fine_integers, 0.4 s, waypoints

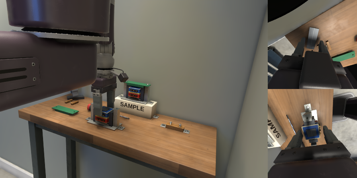R 392 -45 65, 0 -4 -100, -100 0 0, 72. L 548 247 38, 11 -7 -99, -61 -79 -2, 50. Base. Camera -141 -394 323, 88 39 -27, 42 -90 7
39220,-4463,6521,22002,-22003,421,7214,54777,24716,3808,29401,-10116,1984,4994,0,0,0

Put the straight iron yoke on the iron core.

39142,-8030,10706,22013,-22005,447,7214,55252,24540,1536,29417,-10125,2017,4994,-18,3,1
